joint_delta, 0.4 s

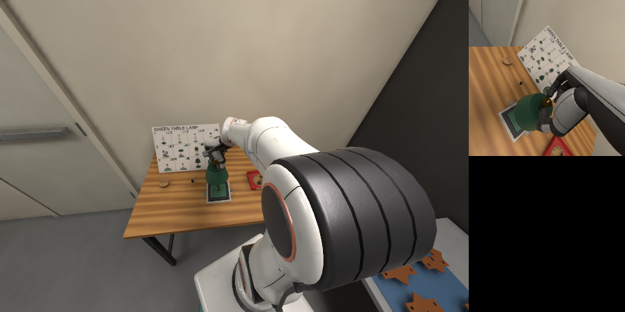R joints 17 -11 130 20 34 -53, 527 -69 243, 0 0 -100, 99 11 0, 19, tips 24 38 155, 24 95 157, 9 62 105, -14 57 94, -31 56 84. Torso joints 485. Camera 13 116 797, 64 -36 -68, -49 -87 0

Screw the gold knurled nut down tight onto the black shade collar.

R562571432597690084499t500500500i500500500m500500500r500500500l500500500
